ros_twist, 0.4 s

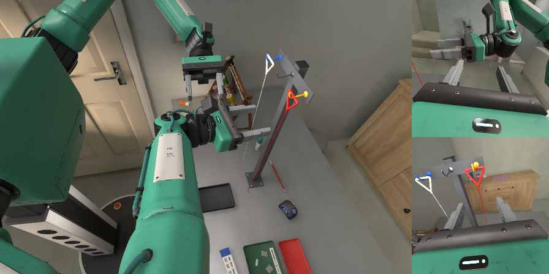R 622 -25 550, 97 21 -13, 21 -98 -2, 66. L 505 68 563, -2 -99 -12, -100 2 -2, 70. Camera 461 -351 934, 6 60 -80, 99 -11 0

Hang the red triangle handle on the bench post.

right_twist: {linear: {x: -0.017, y: -0.003, z: -0.003}, angular: {x: -0.01, y: -0.04, z: 0.00}}
right_gripper: {position: 0.065}
left_twist: {linear: {x: 0.001, y: 0.000, z: 0.000}, angular: {x: 0.00, y: 0.00, z: 0.00}}
left_gripper: {position: 0.070}
